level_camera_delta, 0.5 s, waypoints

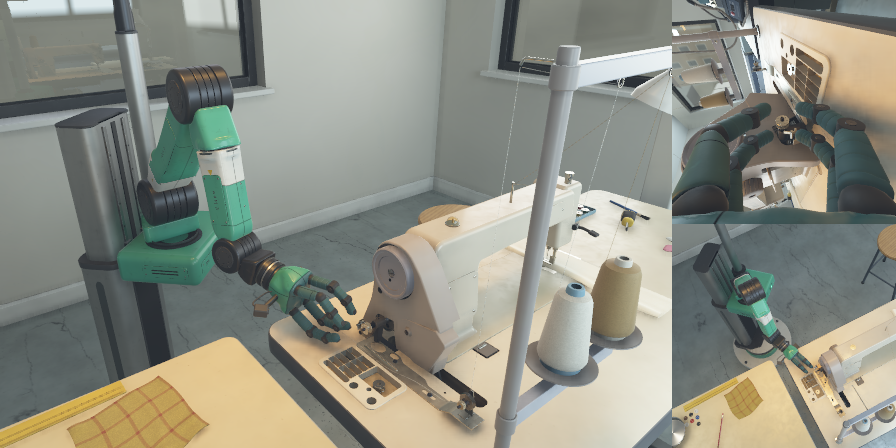R 3 550 766, 80 32 -50, -21 94 28, 26, tips 18 -21 146, 18 21 147, -18 21 146, -18 -21 146. Camera 601, 0 42 91, 100 1 0

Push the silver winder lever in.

R521500520t500500500i500500500m500500500r500499500
